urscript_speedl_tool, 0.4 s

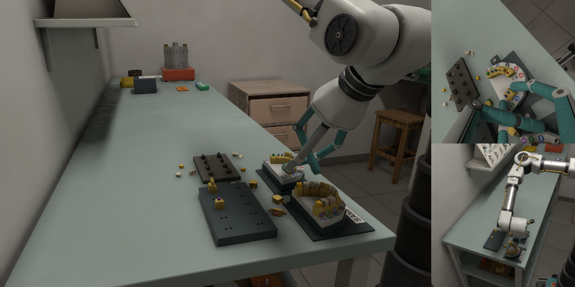R 147 251 563, -30 80 52, 46 59 -66, 49, tips 0 53 154, 17 10 200, -17 10 200. Base. Camera 311, 0 36 93, 100 1 0

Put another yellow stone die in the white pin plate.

speedl(in_tool([-0.075, -0.054, -0.010, -0.42, -0.15, 0.35]), a=5)
rq_move(183)
set_thumb([0.000, 0.000, 0.000])
set_index([0.000, 0.000, 0.000])
set_middle([0.000, 0.000, 0.000])
set_base([0.000, 0.000, 0.000])
